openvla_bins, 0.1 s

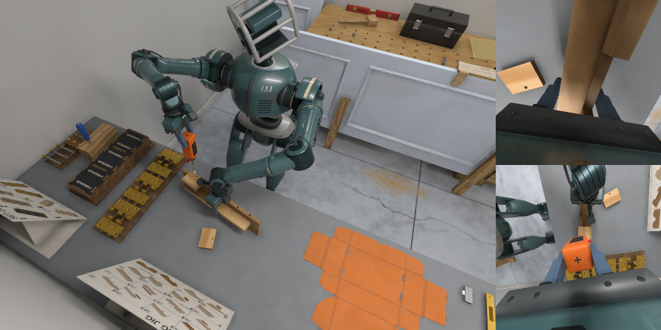R -214 -91 949, 16 66 73, -38 73 -57, 42. L -115 176 1125, -4 62 78, 60 -61 51, 58. Base. Camera 1067, 2 -60 -80

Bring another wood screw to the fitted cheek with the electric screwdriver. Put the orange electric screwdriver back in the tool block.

128 129 130 128 128 128 74 128 128 128 128 128 128 42 128 128 128
